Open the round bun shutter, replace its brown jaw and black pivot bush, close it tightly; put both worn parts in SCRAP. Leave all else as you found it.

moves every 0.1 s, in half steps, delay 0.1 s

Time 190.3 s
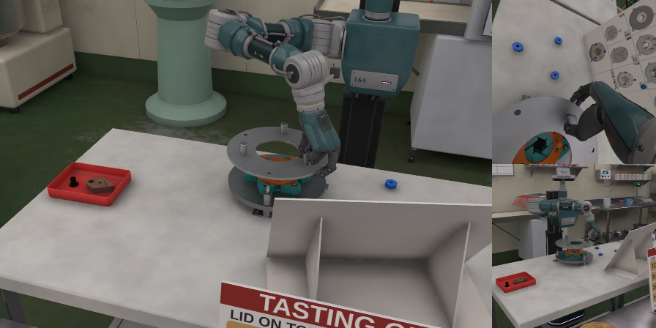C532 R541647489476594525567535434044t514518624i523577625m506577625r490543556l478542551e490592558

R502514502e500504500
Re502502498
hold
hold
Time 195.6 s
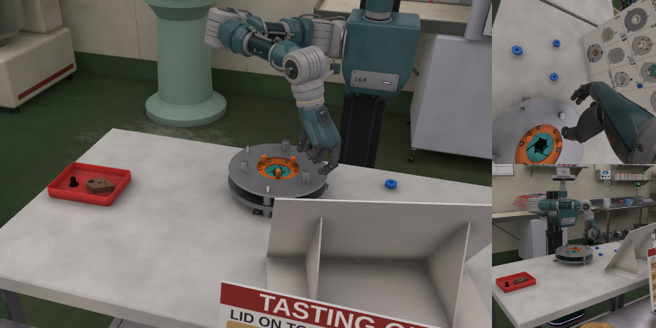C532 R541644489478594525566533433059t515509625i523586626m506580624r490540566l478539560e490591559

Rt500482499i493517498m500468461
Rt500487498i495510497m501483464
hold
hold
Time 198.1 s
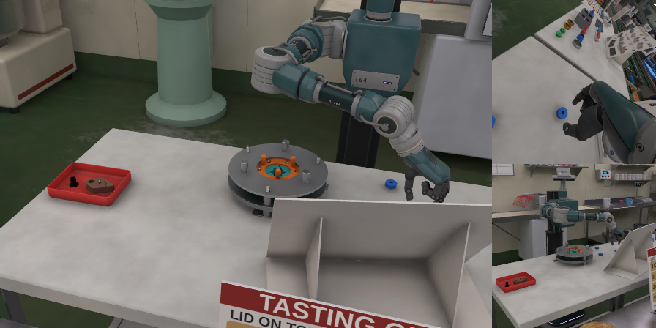C532 R606664476499600501594502465027t515518624i515576625m506544574r490540566l479539560e519608532

R512526500
hold
hold
R502498502
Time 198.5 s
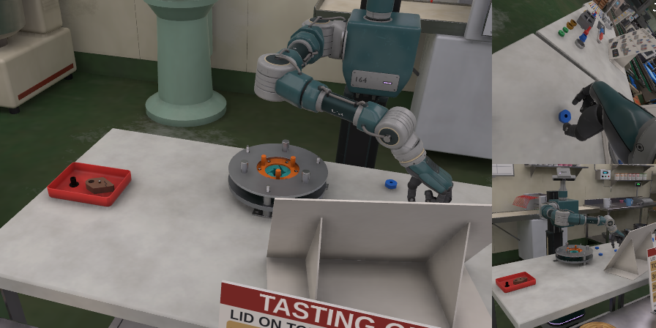C532 R608668476500600500594500467027t515518624i515576625m506544574r490540566l479539560e521612531

R502500502500502500500
R500510502500510500500
R500520500500520500500
R500526502500516500500
R502526502
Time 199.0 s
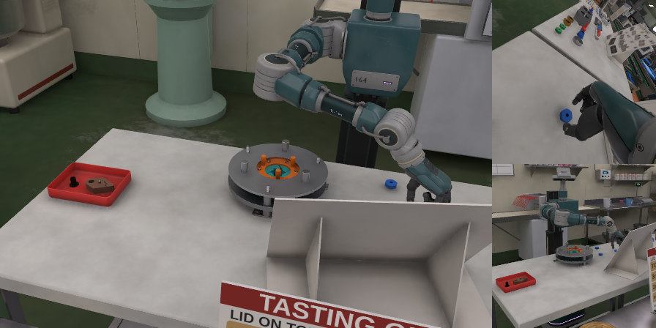C532 R608670476500600500592500460027t515518624i515576625m506544574r490540566l479539560e520612531

R502524502500502500500e502508500
R502518502
hold
R502504502
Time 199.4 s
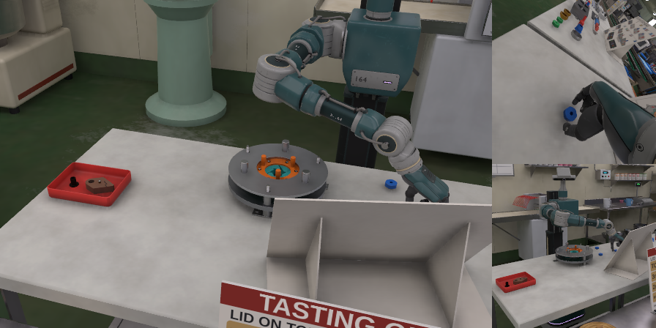C532 R608675476500600500590500457027t515518624i515576625m506544574r490540566l479539560e520613531

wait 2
Rt500503500i500498500
Rt500505500i500495500
Rt500505500
Rt500504500i500495500
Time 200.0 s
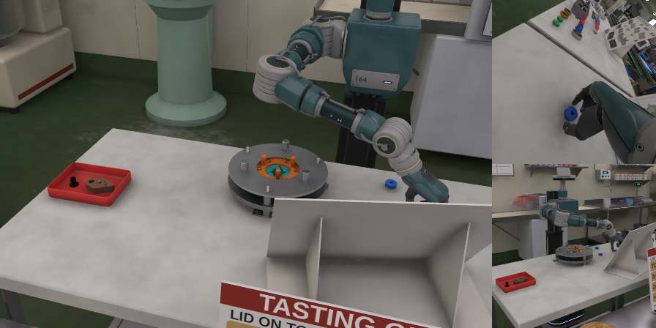C532 R608676476500600500590500457024t515520624i515574626m506544574r490540566l479539560e521613531

Rt500504500i500495500
Ri500495500
Rt500504500i500495500
Rt500502499i500496499
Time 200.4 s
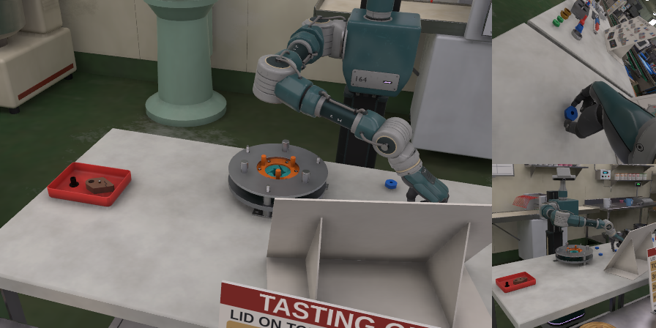C532 R608676476500600500590500457017t515524624i516569626m506544574r490540566l479539560e521613531

Rt501509498i501490497m500500498r500500498l500501498
Rt501516496i502484495m500500497r500500497l501500497
Rt501519495i502483495m500500497r500500497l501500497
R502492502m500500497r500500497l501501497
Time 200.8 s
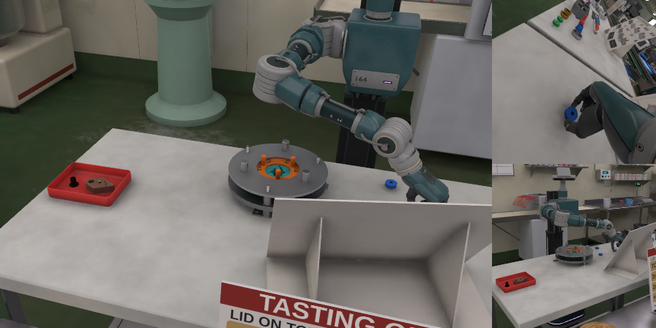C532 R608676476500600500590500457015t515525624i516567625m506544572r490540565l479539558e521613531

R502484502i502483495m500500497r500500497l501500497
R500474502500494500500t502516496i501485496m500500497r500500497l500500498
R497466505500488500500t502510498i501491498m500500497r500500497l500500498
R488452510500478500500t502508499i501493499m500500497r500500497l500500498
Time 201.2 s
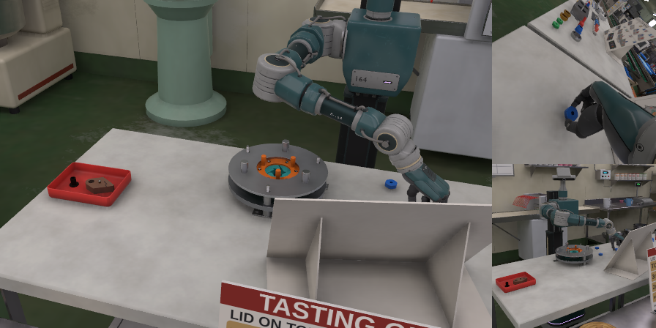C532 R608674476500600500591500458014t514526624i516567625m506544569r490540561l479540555e520612531

R475442518500468500500m500500497l500501498
R454434530500458500500t501509498i501491498m500500497r500501498l500501498
R440432541500450502500t501510497i501488497m500501498e461490521
R429436549500446502500t501512497i502487496m500501498l500501499
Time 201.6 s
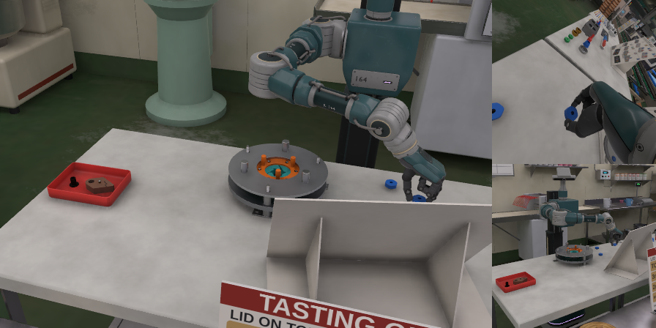C532 R602662479500600500598500479015t515526624i515568626m506544564r491540558l479540552e516611534

R424442551502444500500t501514497i502485496r499501499
R418450554502444500500t501516496i502484495
R416456557502444502500t502519495i502483495r499502499
R415462559502444502500
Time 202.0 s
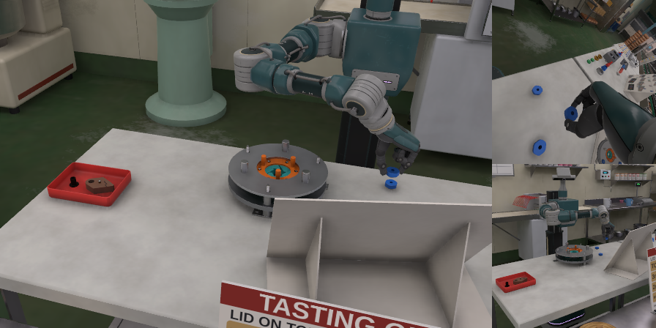C532 R586649490501600499598500518015t515526624i515567625m506545563r490541557l478541551e507610539

R415466559502444502500
R411474560502442502500t502518495
R411482560502444502500
R414496557502448502500
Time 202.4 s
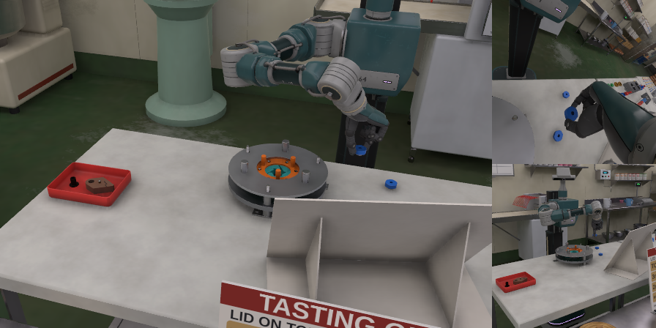C532 R570643500501600499586500551015t515526624i515567625m506545563r490543556l478541551e499610545

R424508553502452502500
R442522540500458502500
R462532527501468504500
R480536516503480504500e491490508
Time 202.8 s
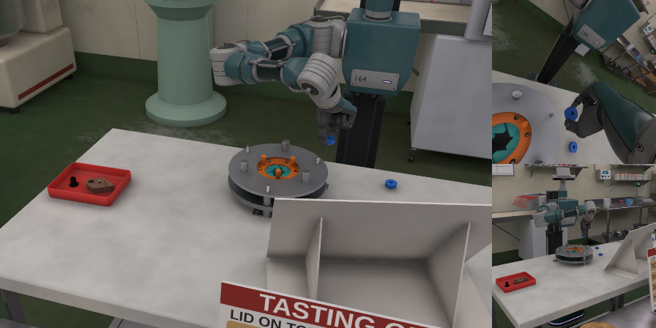C532 R552643512501600499560500580015t515526624i515567625m506545563r490543556l478541551e493612552

R493534509502488502500t502515496i503485496
R499520504t501513497i502487497
Rt501512497i502489497
Rt501508498i501492498
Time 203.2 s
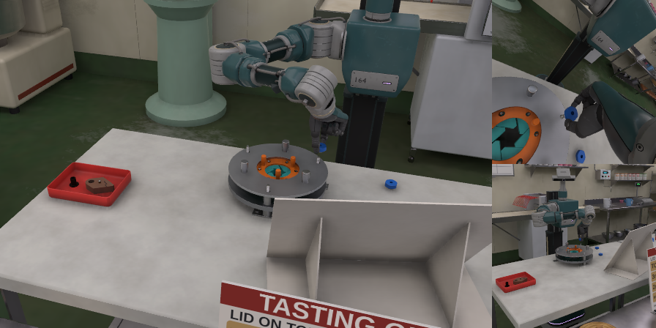C532 R549650514500600500551500586015t515526624i515567625m506545563r490543556l478541551e492612553

hold
R502500502
R502506502i501492498
R502514500500500498500
R502516500
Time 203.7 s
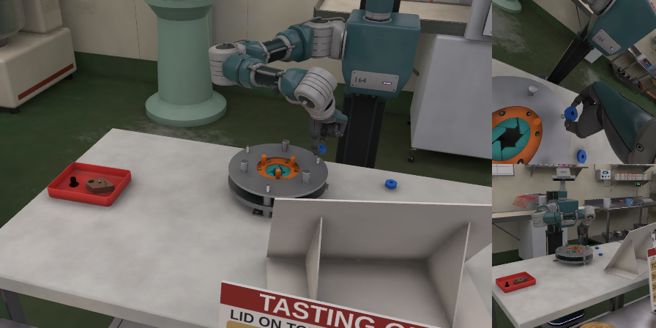C532 R549651514500600500551500586015t515525624i515567625m506545563r490543556l478541551e492612553

R502512500
R502510502
R502510502
R502508502
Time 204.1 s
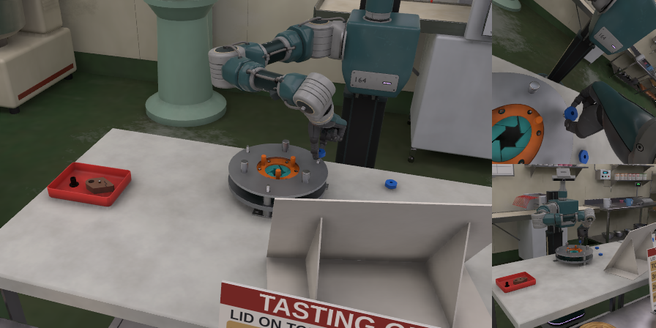C532 R549654514501600500551499586015t515525624i515567625m506545563r490543556l478541551e492614553

R502508502
R502506502
hold
hold
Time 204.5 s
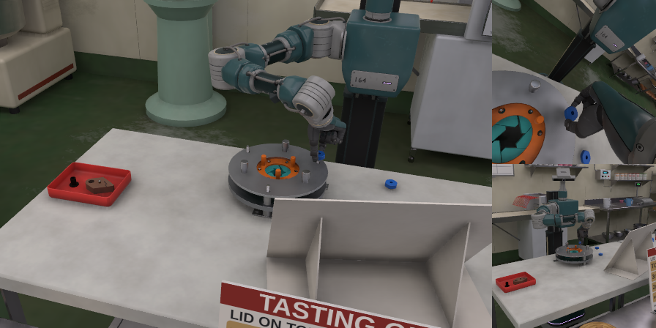C532 R549655514501600500551499586015t515526624i515567625m506545563r490543556l478541551e492615553

R502504502500500498500
R502508502501500496500
R502508502
R502506500500506498500
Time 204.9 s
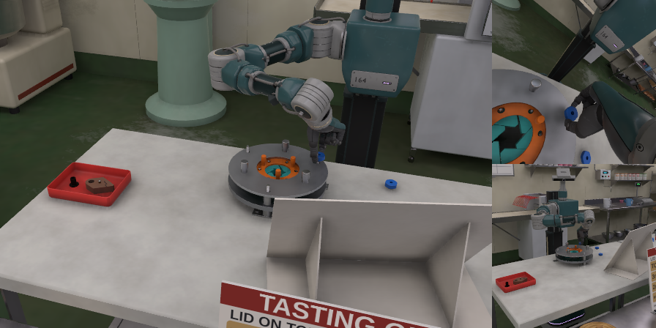C532 R549656514502600500551498586015t515526624i515567625m506545563r490543556l478541551e491616554

R504504501498538500500
R504502501498572500500e462502551
R502500502500590500500t501509498i501490497
R502500502500592500500t501507499i501492498e454494573
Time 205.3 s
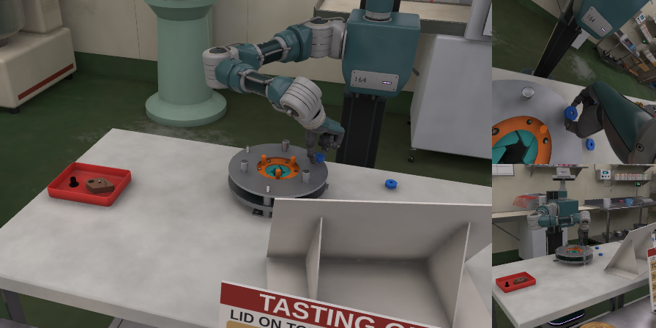C532 R549657514503600499577499564015t515526624i516568625m506545563r490543556l478541551e487617559

R504500501500592500500t501508498i500491498
R504498501500592498500t502510498i501489498
R504498501500592498500t502513497i501488497
R504500501500592500500t502508498i501493498e472484572
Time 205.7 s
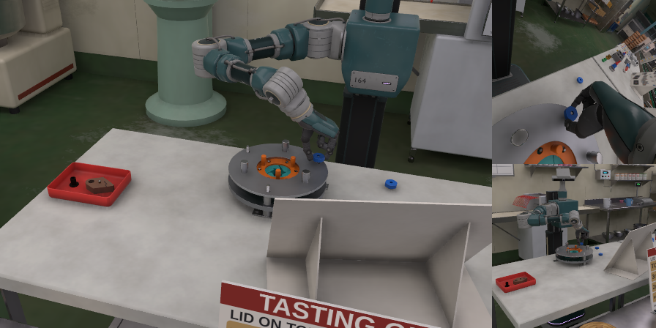C532 R549657514502600498600498503015t515525624i515567625m506545563r490543556l478541551e479616574

R504500501500592500500t501508498
R504498501498586498500
R504498501498556498500
hold
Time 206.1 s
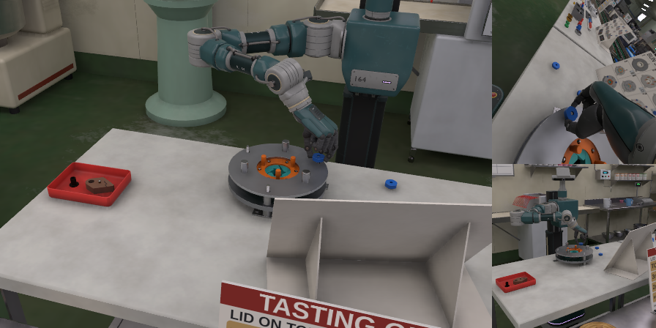C532 R549657514500600497583498445016t514525624i516567625m506545563r490543556l478541551e474612586

hold
hold
R501498520504500499500t501505499i500497499
R493496532508500501500t500501500i500501500
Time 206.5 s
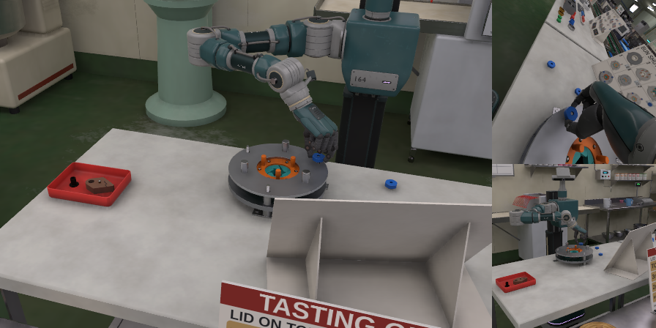C532 R549657514500600497581498441016t514525624i516566625m506545563r490543556l478541551e474612587

R473498507t500498500
R456498467t500495501i501497500
R488500451t500497500i500493499
R537502465e513494447
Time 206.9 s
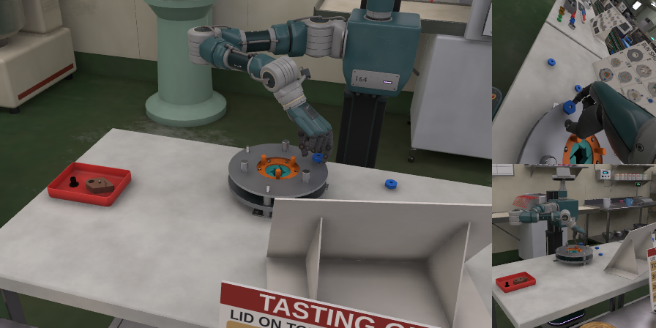C532 R544657512500600500581500441020t514524624i515574626m506545563r490543556l478541551e474612589

R570502508i500498499m500499503r500499502l500499502
R566498544t501499500i500501500m500499507r501497503l500499504
R518498556i500502500r500498506
R468498540t512513501m500500504
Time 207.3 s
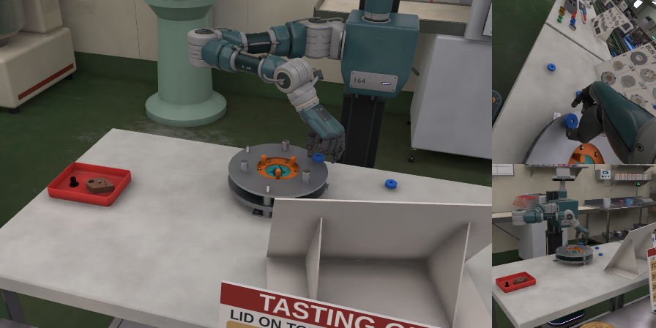C532 R554657515500600500581500442029t509513624i516569625m506544567r490540559l478540554e475611582

R434500495500502500500t504507500m500500502l500500502
R440502459t500502500m500500502r500500502
R487502447t499499500i499496500m500500503r500500502l500500502
R539504465i499490499r500500502l501500501e515496447
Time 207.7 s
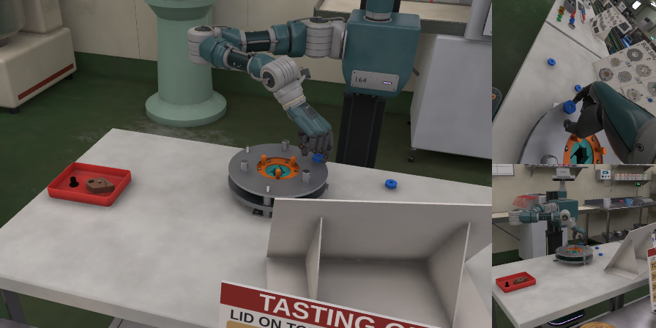C532 R545657514500600500581500441022t516524624i516579626m506544570r490540563l478540556e474612589

R570500508i500497500m500500502r500500502l501500501e511488460
R564496544i500499500e501490492
R518498556i500501500m500500501l500499501
R468498540t510514500
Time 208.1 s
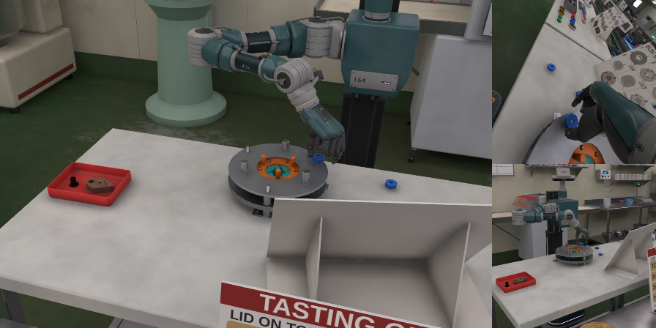C532 R554657515500600500581500441029t511513625i515571625m506543573r490540565l478540558e475611582

R435502497t503507499
R440502459t500501500m500500501l501500501
R487502445i499495500
R541502465i500490499
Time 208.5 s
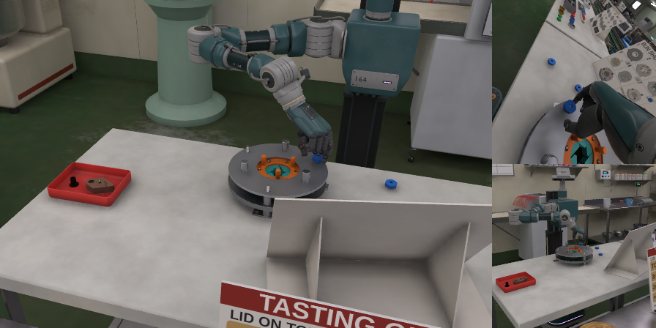C532 R544657513500600500581500441021t516524624i515576626m506543574r490540565l479539559e474612589

R572498508i500497500
R567496546
R518498558e490494534
R468498540t510514500e482496562
